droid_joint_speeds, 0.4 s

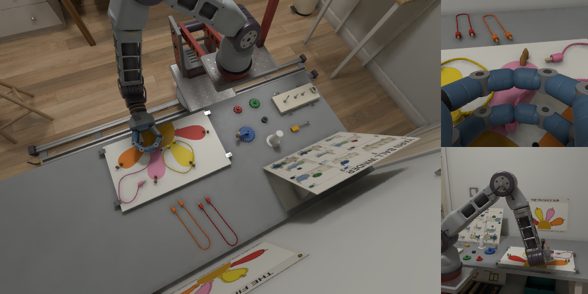R joints 84 46 117 95 70 -72, 590 -496 61, 95 -8 -31, -8 -100 -1, 0, tips 18 -5 132, 18 5 132, -18 6 131, -18 -7 131. Torso joints 341. Base. Camera 891 -418 790, -27 22 -94, 42 90 9

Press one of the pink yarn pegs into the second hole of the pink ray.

[0.00, -0.02, 0.01, 0.00, 0.00, 0.01, 1.00, 0.000, 0.000, 0.000, 0.000, 0.000, 0.000, 0.000, 0.000, 0.000, 0.000, 0.000, 0.000, 0.000, 0.000, 0.000, 0.000]
